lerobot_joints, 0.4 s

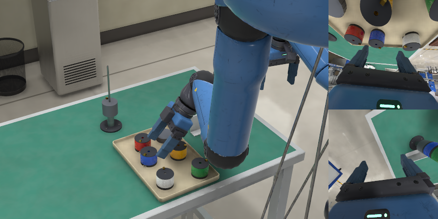R joints -10 17 96 0 -113 10, 522 -141 181, 0 0 -100, 0 100 0, 94. L joints -13 4 88 -35 -98 98, 455 261 83, 1 59 -81, -100 2 0, 80. Torso joints 785. Base. Camera -734 646 1045, 79 -27 -56, -32 -95 1
{"right_j1.pos": -9.6, "right_j2.pos": 17.0, "right_j3.pos": 96.3, "right_j4.pos": 0.0, "right_j5.pos": -113.3, "right_j6.pos": 9.6, "right_grip.pos": 100, "left_j1.pos": -12.9, "left_j2.pos": 4.1, "left_j3.pos": 87.9, "left_j4.pos": -35.4, "left_j5.pos": -98.5, "left_j6.pos": 98.1, "left_grip.pos": 85, "t1.pos": 785.0, "forward.pos": 0.0, "left.pos": 0.0, "turn_left.pos": 0.0}

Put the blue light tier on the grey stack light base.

{"right_j1.pos": -9.6, "right_j2.pos": 17.0, "right_j3.pos": 96.3, "right_j4.pos": 0.0, "right_j5.pos": -113.3, "right_j6.pos": 9.6, "right_grip.pos": 100, "left_j1.pos": -9.9, "left_j2.pos": 7.8, "left_j3.pos": 79.7, "left_j4.pos": -35.4, "left_j5.pos": -93.1, "left_j6.pos": 98.3, "left_grip.pos": 62, "t1.pos": 785.0, "forward.pos": 0.1, "left.pos": 0.0, "turn_left.pos": 0.0}
